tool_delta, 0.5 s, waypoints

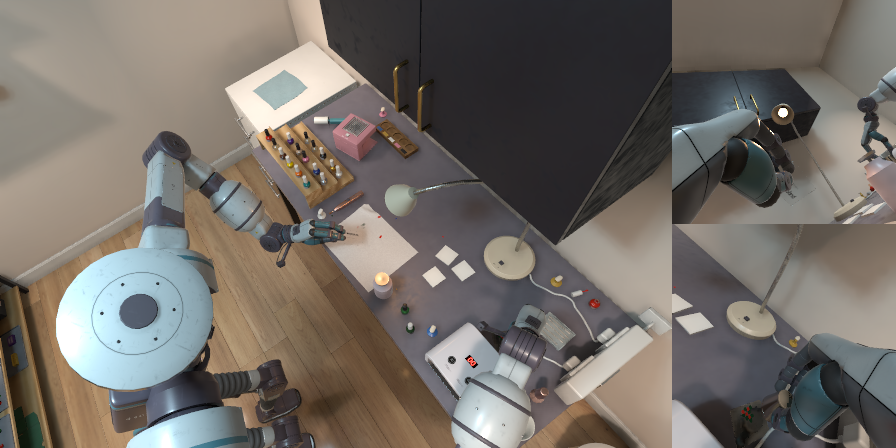R 326 1248 346, -2 100 0, 67 1 74, 23, tips 22 36 153, 34 80 155, 8 79 155. L -179 1213 680, 96 28 -6, -28 96 6, 0, tips 23 -54 150, 32 -69 154, 8 -67 153. Base. Camera 1339, -13 85 51, 99 16 0

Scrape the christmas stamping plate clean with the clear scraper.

R500500500500500500485t501508498i499494498m500497499 L551446600466511512500t502481491i498514495m499510495 B500500500
